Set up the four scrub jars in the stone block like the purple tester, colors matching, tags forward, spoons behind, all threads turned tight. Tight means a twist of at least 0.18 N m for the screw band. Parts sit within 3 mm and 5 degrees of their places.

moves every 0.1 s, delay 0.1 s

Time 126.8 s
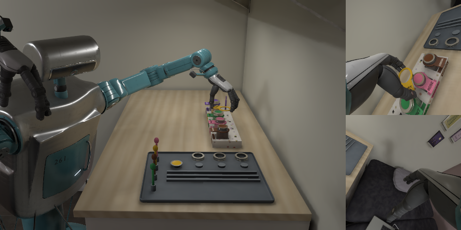C521 R426553398500600500588500453096t515488623i521606624m504606625e365559382 L549612569501600499408501539071t515496624i524410625m506410625e472593616

L497498531501481500500
L497499530500481500500
L497500529500482500500
L497501528501482500500e492504505
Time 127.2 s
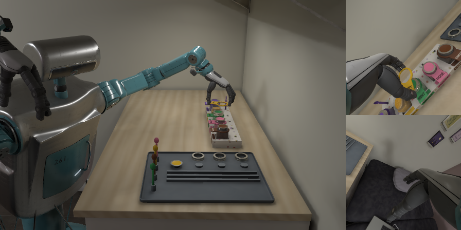C521 R426553398500600500588500453096t515488623i521606624m504606625e365559382 L548612582501600499401501512071t515496624i524410625m506410625e468597619

L497502528501481500500e492503505
L497503530500482500500e492504505
L497509532500484500500e491507505
L498514531500487500500e488508506
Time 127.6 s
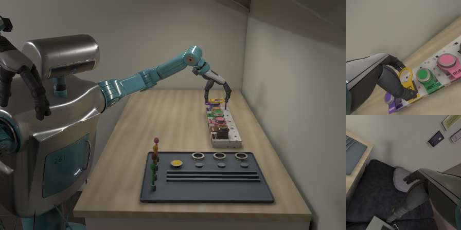C521 R426553398500600500588500453096t515488623i521606624m504606625e364559382 L546614595501600500401501486071t515496624i524410625m506410625e464599621

L498516521501493500500
L499515509501497500500
L500512502
L500507500
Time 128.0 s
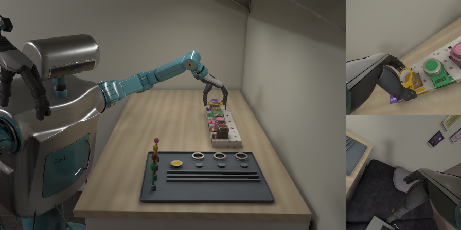C521 R426553398500600500588500453096t515488623i521606624m504606625e364558382 L546620600501600501402501479071t515496624i524410625m506410625e460601623

hold
L500501500
hold
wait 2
L499503500500503500500
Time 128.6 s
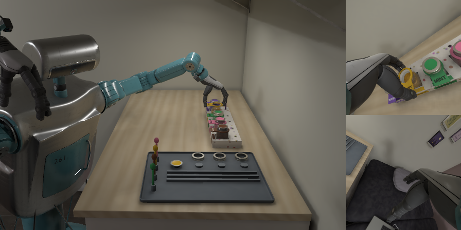C521 R426553398500600500588500453096t515488623i521606624m504606625e364558382 L546621600501600501402501479071t515496624i524410625m506410625e460601623

L498506500500506500500
L499510500
L500511500
L500509500
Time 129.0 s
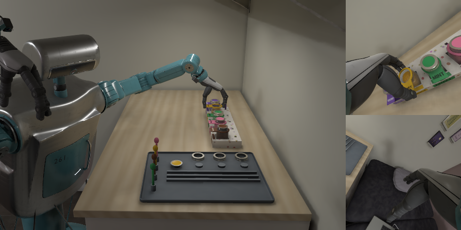C521 R426553398500600500588500453096t515488623i521606624m504606625e364558382 L545624600501600501401501484071t515496624i524410625m506410625e458603623

L500506500t500496500m501502500
L500503500t500499500i500501500m500501500
Lt500501500i500499500m500499500
Lt500501500i500498500
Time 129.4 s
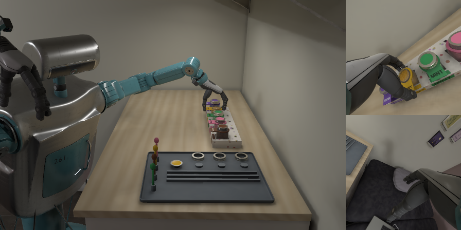C521 R426553398500600500588500453096t515488623i521606624m504606625e364558382 L545626600501600501401501484072t515497624i524410625m506410625e458603624

Lt500502500i500497500m500498500
Lt500502500i500497500m500497500
Lt500503500i500497500m500496500
hold
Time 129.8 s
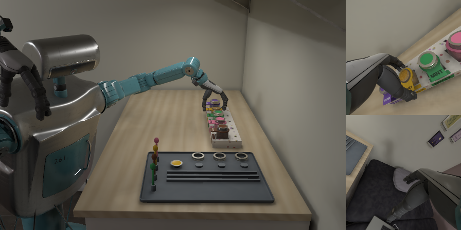C521 R426553398500600500588500453096t515488623i521606624m504606625e364558382 L545626600501600501401501484077t515499624i524407625m506407625e458603624

hold
hold
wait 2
L500494500
L500487499
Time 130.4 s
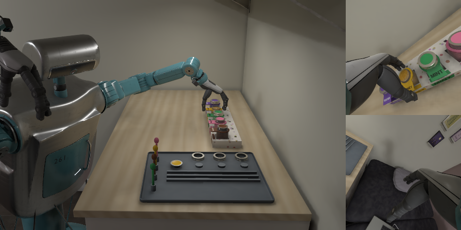C521 R426553398500600500588500453096t515488623i521606624m504606625e364558382 L545626600501600501401501484081t515501624i524406625m506405625e458603624

L499482497500501500500
L497482494500502500500
L494483484500505500500
L490485473500508500500
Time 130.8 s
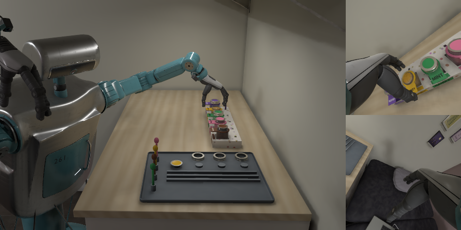C521 R426553398500600500588500453096t515488623i521606624m504606625e364558382 L544619598501600500401502486081t515501624i524406625m506405625e460601623

L486486463500511500500
L484488457500514500500
L483489454500515501500
L483490455499515501500
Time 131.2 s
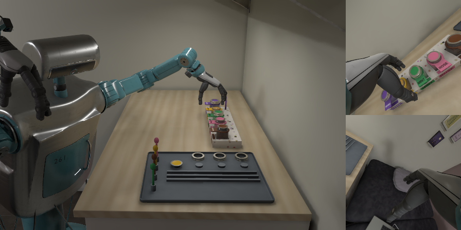C521 R426553398500600500588500453096t515488623i521606624m504606625e364558382 L539613582502600501400502504081t515501624i524406625m506405625e463598622

L485491459499514500500
L487493466500511500500
L490495474500507500500
L494496482
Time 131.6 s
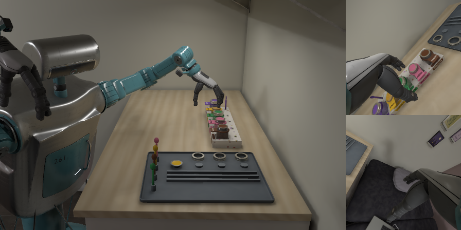C521 R426553398500600500588500453096t515488623i521606624m504606625e364558382 L533609566502600500402501522081t515501624i524406625m506405625e466595620

L497497490499501501500
L498499495
L499500498500501500500
hold
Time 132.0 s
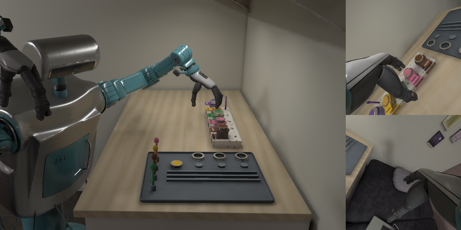C521 R426553398500600500588500453096t515488623i521606624m504606625e364558382 L531609562501600500403501524081t515501624i524406625m506405625e468594619

hold
B500500501
B498501511
B495501528
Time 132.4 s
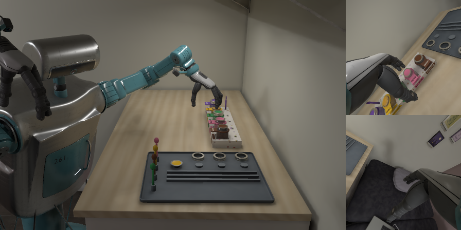C521 R427553399500600500589500454096t515488623i521606624m504606625e366558383 L531608564501600500403501523081t515501624i524406625m506405625e466595620

B492501543
B492501548
B493500541
B496500525
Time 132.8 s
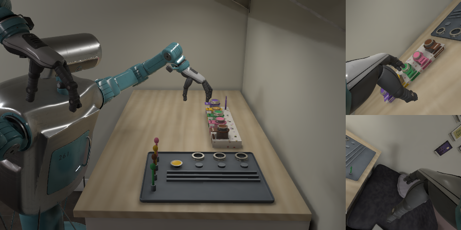C521 R440553410500600500594500465096t515488623i521606624m504606625e381558386 L521609587501600500401501510081t515501624i524406625m506405625e450595634

hold
hold
hold
hold
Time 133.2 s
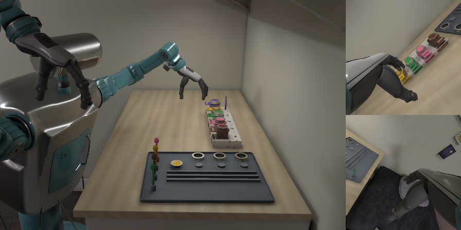C521 R441553411500600500594500467096t515488623i521606624m504606625e383558386 L520608589501600500400501509081t515501624i524406625m506405625e448595636

hold
hold
L499500493t500496500i500503500m500503500
L497500485t500491500i500508500m500509500
L494500474500499500500t500487500i500512500m500512500
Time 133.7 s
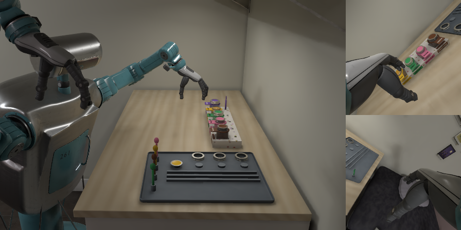C521 R441553411500600500594500467096t515488623i521606624m504606625e383558386 L519608587501600500400501509078t515499624i524407625m506406625e449594635

L492501464t500493500i500505500m500508500
L491501454500498500500t500495500i500501500m500502500
L490501448500497500500t500499500i500502500m500502500
L489500445500497500500i500501500m500501500
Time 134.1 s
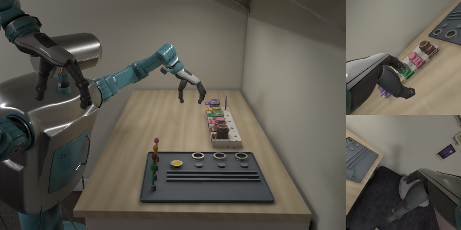C521 R441553411500600500594500467096t515488623i521606624m504606625e383558386 L516609571501600500400501506060t515490624i524415625m506416625e459588630

L488500445500497500500t500495500i500503500m500503500e535476470
L488501445499497500500t500498500i500503500m500503500e534474465
L489501445499496500500t500496500i500502500m500502500e533474462
L489501445499496500500t499500500i500502500
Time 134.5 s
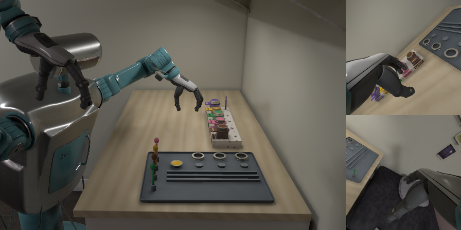C521 R441553411500600500594500467096t515488623i521606624m504606625e383558386 L511609548502600500400502502053t515487624i524418625m506419625e474577616

L489500445500497500500t500501500m500501500
L488501446500497500500t500501500
L489503446499497500500e521483445
L489507446499497500500e517486444
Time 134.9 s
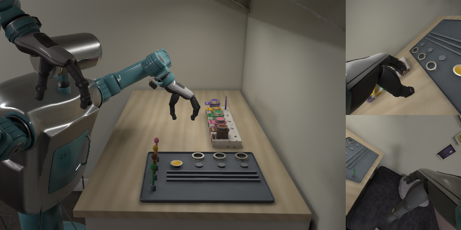C521 R441553411500600500594500467096t515488623i521606624m504606625e383559386 L507609524502600501400502496053t515487624i524419625m506420625e486569593

L489512447500497500500e514491442
L489520451500497500500e511497445
L491529456499497500500
L494535468499497500500
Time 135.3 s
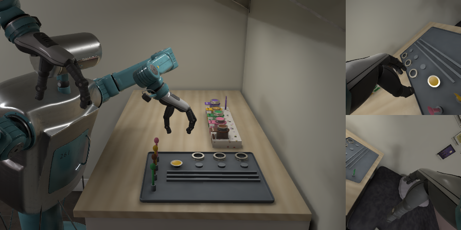C521 R441553411500600500594500467096t515488623i521606624m504606625e383558386 L503616503502600501400502492052t515487624i524419625m506420625e491568570

L496536480
L498530491
L499522496
L500513499
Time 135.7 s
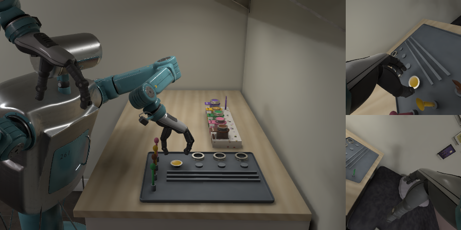C521 R441553411500600500594500467096t515488623i521606624m504606625e383558386 L501630495501600500401502489052t515487624i524419625m506420625e493574563

L500507500
hold
hold
hold
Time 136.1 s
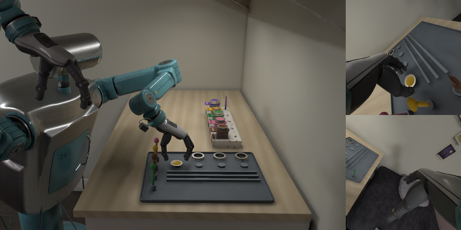C521 R441553411500600500594500467096t515488623i521606624m504606625e383558386 L501632495502600500401502490052t515487624i524419625m506420625e494575562

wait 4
L500504500
L500509500
L500511500
L500511499t500497500i500503500m500503500
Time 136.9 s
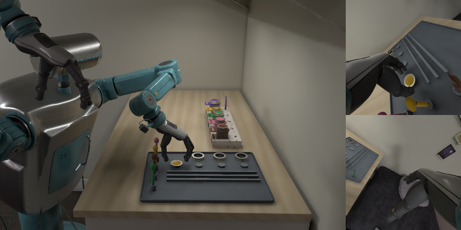C521 R441553411500600500594500467096t515488623i521606624m504606625e383558386 L501635495502600500401502490052t515487624i524419625m506420625e494577562

L500508500t500492500i500508500m500508500
L500505500t500495500i500506500m500505500e499499497
Lt500499500i500501500m501500500
Lt500499500i500502500m500502500
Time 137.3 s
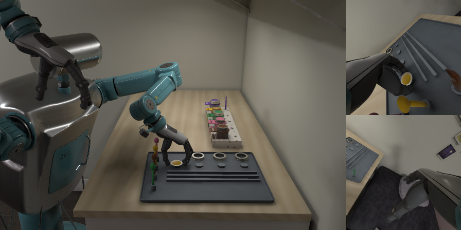C521 R441553411500600500594500467096t515488623i521606624m504606625e383558386 L501638495502600500401502490041t515481624i524426626m506426625e494577562

Lt500496500i500506500m500505500
Li500506500m500505500
Lt500495500i500505500m500505500
Lt500499500i500500499m500500499
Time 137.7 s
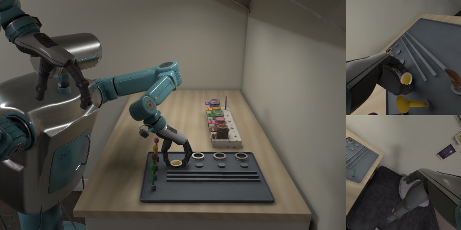C521 R441553411500600500594500467096t515488623i521606624m504606625e383558386 L501638495502600500401502490037t515480625i524429626m506428626e494577562

hold
hold
L501494501
L502489503
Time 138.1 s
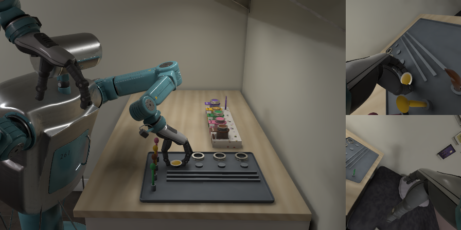C521 R441553411500600500594500467096t515488623i521606624m504606625e383558386 L501637495502600500401502490038t515481625i524429625m506427625e494577562

L505486511
L509486521
L515486533
L519487541500501500500
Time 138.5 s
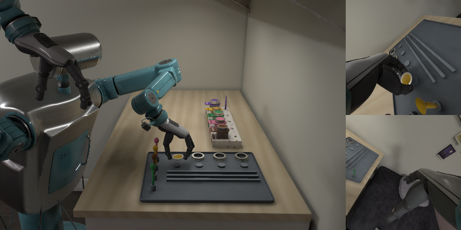C521 R441553411500600500594500467096t515488623i521606624m504606625e383558386 L504632501502600500401502490038t515481625i524429625m506427625e493575572

L521487546e490499553
L522487548500502500500e485500556
L522488549501502500500e482503554
L522490549501502500500e479506552
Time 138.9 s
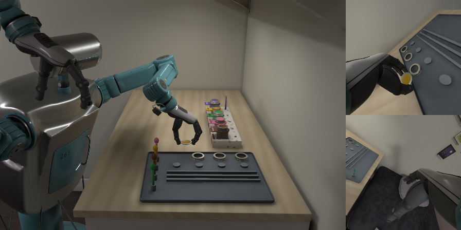C521 R441553411500600500594500467096t515488623i521606624m504606625e382558386 L513626521502600500400502492038t515481625i524429625m506427625e487576595

L522491549500502500500
L522489549
L522489549500501499500
L522489548501502499500
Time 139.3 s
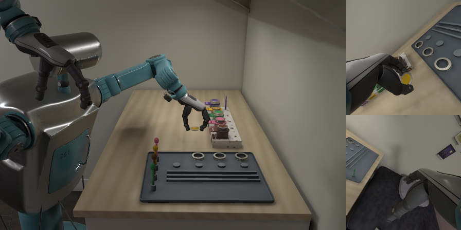C521 R441553411500600500594500467096t515488623i521606624m504606625e382558386 L522622542502600500400502494038t515481625i524429625m506427625e477580614

L522489549501502500500
L522489549500502500500
L522490549500502500500
L522490549501502500500
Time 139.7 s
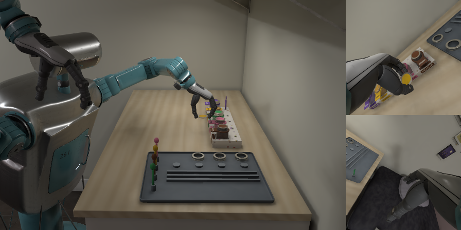C521 R441553411500600500594500467096t515488623i521606624m504606625e382558386 L531617563502600500400502498038t515480625i524429625m506427625e467586624

L522490549501502500500m500500501
L522491549500502500500
L522494549500502499500m500501500
L521498547t500498500
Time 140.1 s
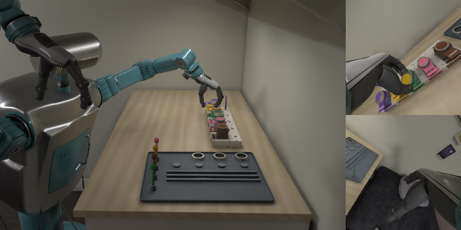C521 R441553411500600500594500467096t515488623i521606624m504606625e382558386 L540613583501600500400501501038t515480625i524429625m506427626e461589629

L518504541501501500500
L515509533
L510514520
L504515509
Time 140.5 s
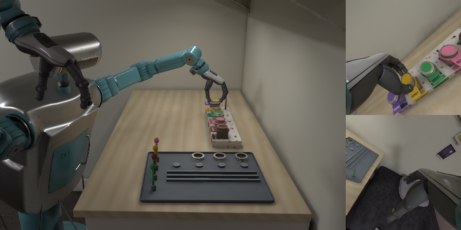C521 R441553411500600500594500467096t515488623i521606624m504606625e382558386 L547616600501600500400501502037t515480625i524429625m506427625e459590630

L501512502
L500506500
hold
L500501500
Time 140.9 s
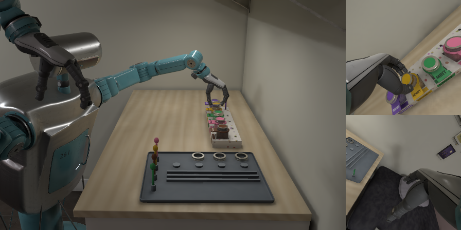C521 R441553411500600500594500467096t515488623i521606624m504606625e382558386 L548620601502600500400502502037t515480625i524429625m506427625e459591630

hold
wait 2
L501503499502501501500
L501506498505501502500
L501506498504500502500
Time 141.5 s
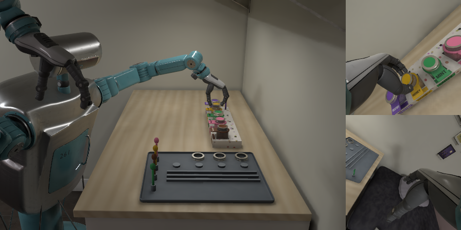C521 R441553411500600500594500467096t515488623i521606624m504606625e382558386 L548621601501600502400501503037t515480625i524429625m506427625e460591630

L500505499
Lt500499500
Lt500501500i500499500m500499500
Lt500502500i500498500m500498500
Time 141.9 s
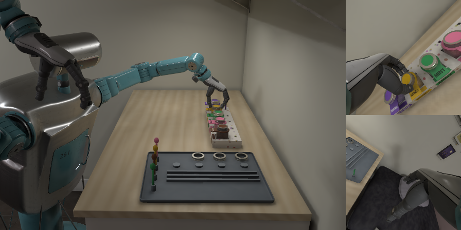C521 R441553411500600500594500467096t515488623i521606624m504606625e382558386 L548622601499600505400499502038t515480625i524429625m506427625e460591630

Lt500503500i500497500m500497500
Lt500503500i500497500m500497500
Lt500505500i500495500m500495500
Lt500503500
